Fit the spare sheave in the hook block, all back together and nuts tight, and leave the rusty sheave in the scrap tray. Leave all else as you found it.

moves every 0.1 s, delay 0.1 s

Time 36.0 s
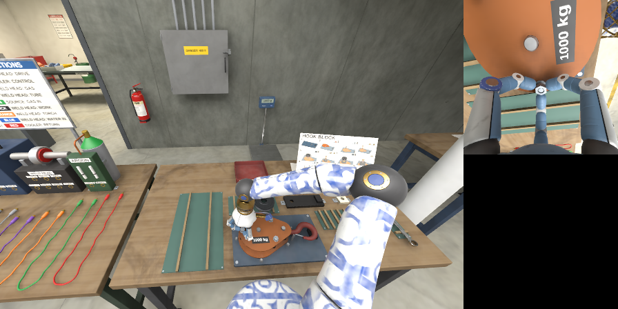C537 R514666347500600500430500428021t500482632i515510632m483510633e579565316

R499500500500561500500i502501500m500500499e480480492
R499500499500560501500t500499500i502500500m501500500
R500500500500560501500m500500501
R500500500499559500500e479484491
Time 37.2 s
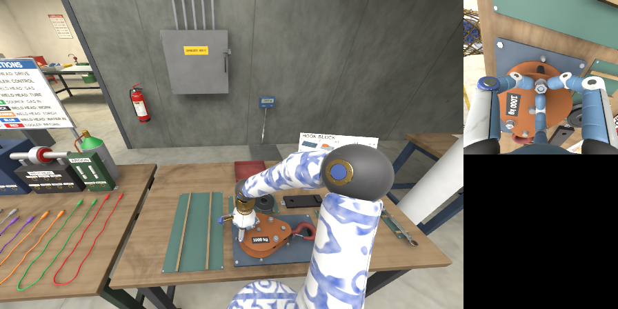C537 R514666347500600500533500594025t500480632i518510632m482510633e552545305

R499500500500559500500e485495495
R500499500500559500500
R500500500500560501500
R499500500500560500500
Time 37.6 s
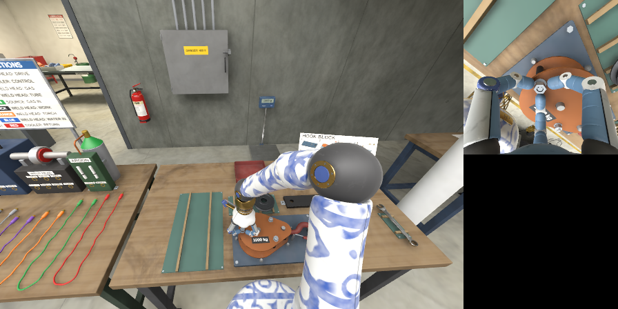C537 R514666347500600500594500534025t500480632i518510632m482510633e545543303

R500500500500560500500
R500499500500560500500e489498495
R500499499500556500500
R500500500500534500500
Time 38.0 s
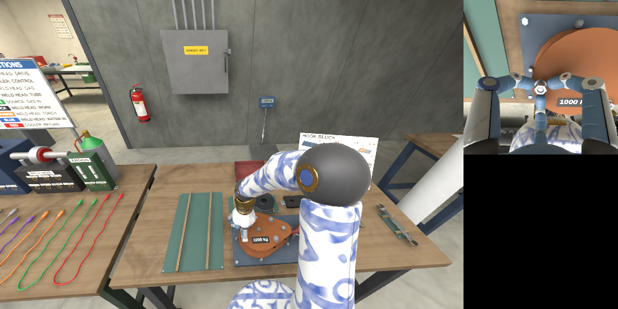C537 R514666347500600500585500448025t500480632i518510632m482510633e539541300

R500500500500512500500
hold
hold
R500500500500499500500t500503500i498499500m503499499
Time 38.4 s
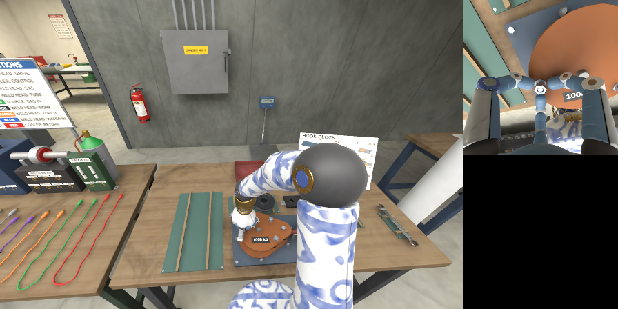C537 R514666347500600500573500431025t500480632i518510632m482510633e537541300

R500500500500498500500t500505500i496497500m505498499
R500500500500495500500m505498500
R500500500500492500500t500504500i496497500m504498500
R500500500500486500500t500499500i496498500m504497500
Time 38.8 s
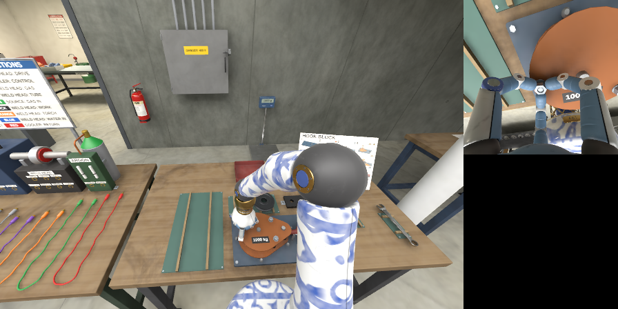C537 R514666347500600500576500435016t500484632i514508632m486508632e537541300

R500500500500478500500i496498500m499500500
R500500500500462500500t500501499i498499498m502499498
R500500500500448500500t500504498i495497496m506497496
R500499500500442500500t500507497i492495494m509495494e515502505
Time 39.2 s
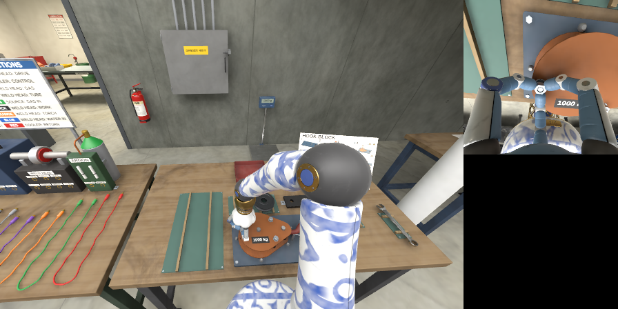C537 R514666347500600500597500474015t500484632i512508633m486507632e539541300

R500499500500440500500t500506497i492494494m509495494
R501499500500440500500
R501499500501440500500m508496495e517504505
R500499500501441500500
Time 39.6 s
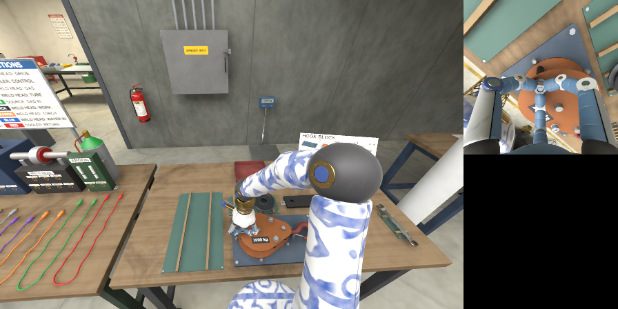C537 R514666347500600500581500559012t500485632i512507632m488506632e545543303

R500499500500441500500
R501499500500441499500e520508507
R501499499500440499500
R501499499500440500500
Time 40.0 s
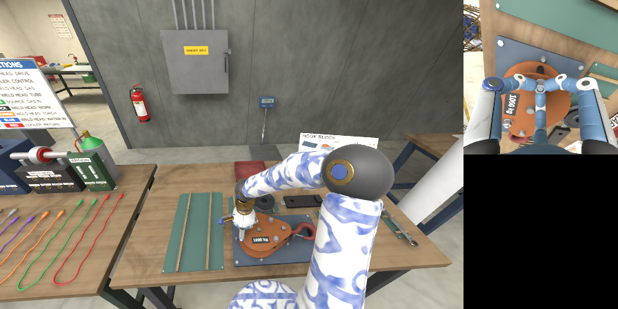C537 R514666347500600500505500600012t500485632i512507632m488507632e553545305

R501499499500441500500
R501499499500442500500e523513509
R501499500500441499500
R502499500500441499500
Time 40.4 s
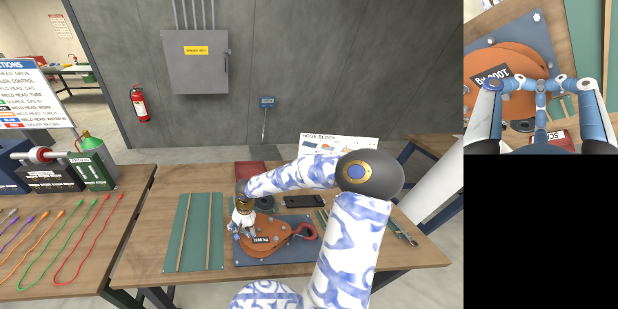C537 R514666347500600500426500567012t500485632i512508632m488507632e562550309

R501499500500440500500e524518509
R502500500500441500500
R502499500500441500500
R502498500500441499500e521521509
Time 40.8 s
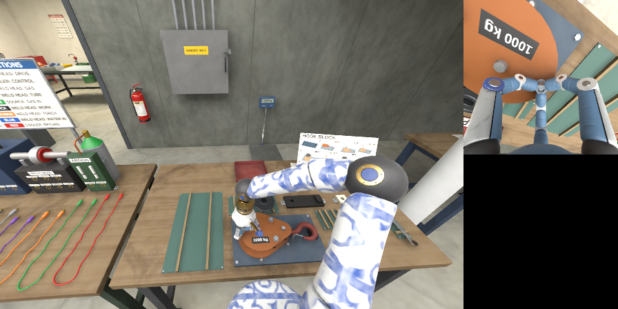C537 R514666347500600501401500484012t500486632i512508632m488508632e571557313

R502498500500441499500
R502498500500440499500
R502497500500440500500t500504497i492494494e517521507
R502497500500441500500
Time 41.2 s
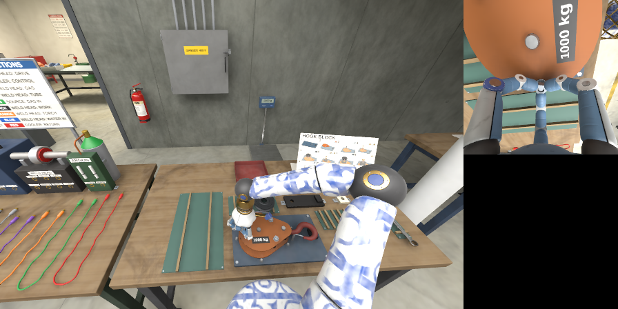C537 R514666347500600500450501413012t500486632i512508633m487508633e579565317

R502497500500445500500m509495493
R501498500500465499500m510494492e507513504
Ri493496495
R501501499499498500500i493497495
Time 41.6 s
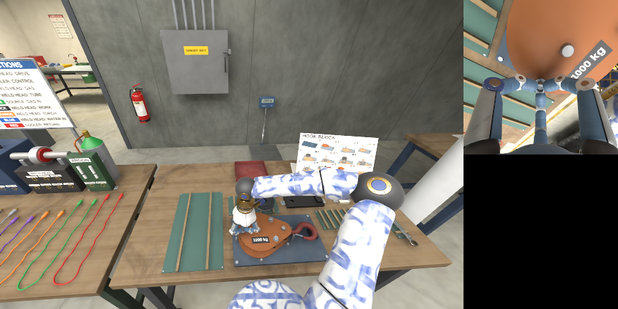C537 R514665348500600501512501401012t500486631i511506632m486508633e585573319

hold
hold
R501495499
R502489499500502500500
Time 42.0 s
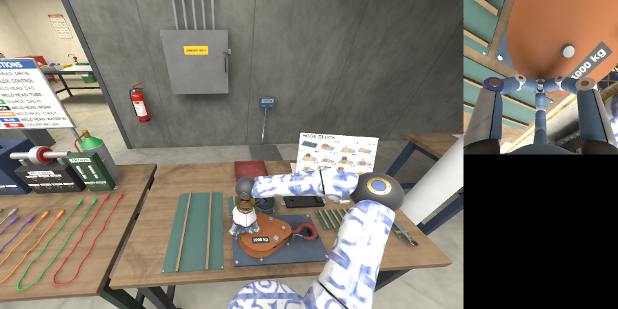C537 R514664348500600500513500401012t500486631i511506632m486508633e585574319

R509485497500507500500
R519486496500513500500i493498495
R534491496499523500500t500503498i494499497m509495493
R547497495499531500500i495500498m508495494
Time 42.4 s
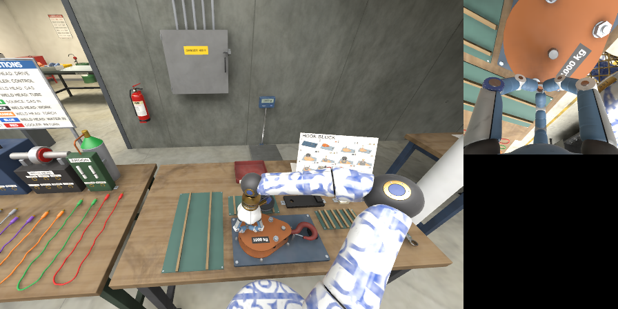C537 R520659347500600501498501400012t500486631i511506632m487508633e588570313

R553500494500535500500i495500497m509495493e524490458
R556500493500537499500t500504498i494499496e522491456
R557500493499538500500i493498495m510494492
R558500494499538500500i493498496
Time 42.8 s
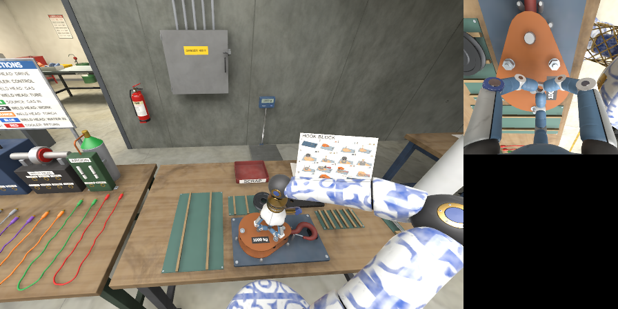C537 R543659344500600501449500414012t500486631i511507632m487508632e598565296

R558500494500538499500
R557500494500538499500t500505497i493499496
R557500494500538499500e503495467
R557500494500538499500
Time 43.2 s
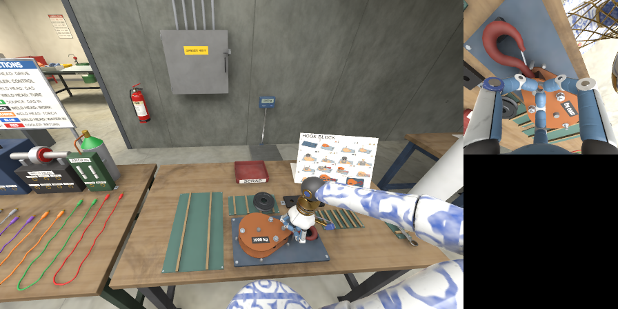C537 R568659341499600501410500456012t500486632i511507632m487507632e602562277

R556499494499537500500
R556499494499538500500
R558500494500538499500e500498485
R557501494500538499500e501500489
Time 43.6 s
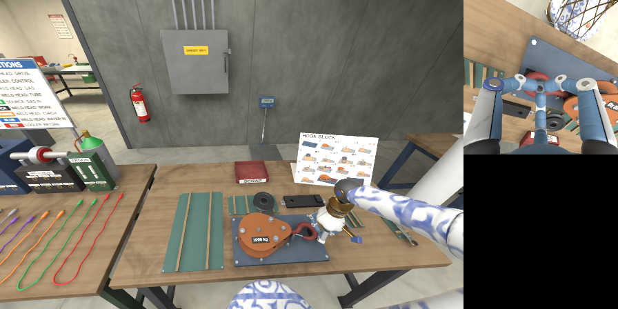C537 R592658338499600500401499512012t500486632i511507632m487507632e602560267

R553506494500539499500e502502495
R547513495500541499500e504505501
R533524497500538499500
R519533499500535499500
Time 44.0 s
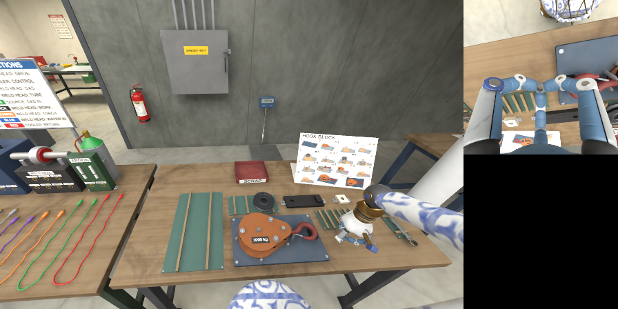C537 R614663336499600500424499565012t500486632i511507632m487507632e604562264

R508536501500530499500
R502536501500526499500
R499534500500522500500e507512514
R499530500501518500500e507513512
